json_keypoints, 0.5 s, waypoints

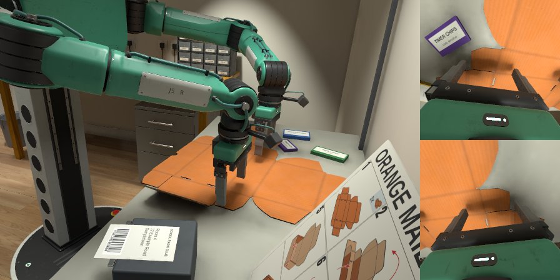R 688 -26 832, -2 5 -100, 18 -98 -5, 110. L 642 230 833, 1 -6 -100, 18 -98 6, 110. Base. Camera 1009 -572 1213, -53 75 -39, 81 59 3
{"right": {"points": [690.2, -32.2, 951.9, 676.9, 38.0, 835.6, 699.7, -89.8, 828.5]}, "left": {"points": [640.3, 237.3, 953.2, 653.3, 166.0, 837.6, 630.0, 293.6, 829.3]}, "base": [0.0, 0.0, 0.000]}

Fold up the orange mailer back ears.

{"right": {"points": [691.1, -28.5, 931.6, 677.8, 41.6, 815.3, 700.3, -86.2, 808.3]}, "left": {"points": [642.7, 233.1, 933.5, 655.8, 161.7, 817.9, 632.6, 289.3, 809.5]}, "base": [0.0, -0.1, 0.000]}
